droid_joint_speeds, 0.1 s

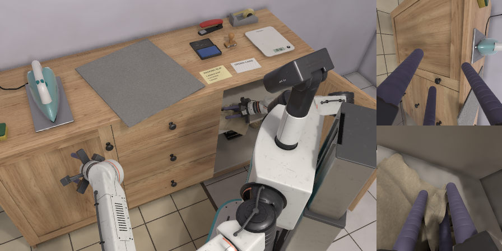R joints 117 137 31 97 -11 -29 -18, 356 -610 461, 89 12 -44, 44 7 90, 41. L joints 80 62 105 117 44 61 110, 699 183 815, 72 -34 -61, 55 -26 79, 81. Torso joints 483. Camera 101 748 1855, 22 -63 -74, -94 -35 2

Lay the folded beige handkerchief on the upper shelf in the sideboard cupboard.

[-0.04, -0.12, 0.05, -0.06, 0.03, -0.04, 0.06, 0.54, 0.00, 0.00, 0.00, 0.00, 0.00, 0.00, 0.00, 0.30, -0.001]
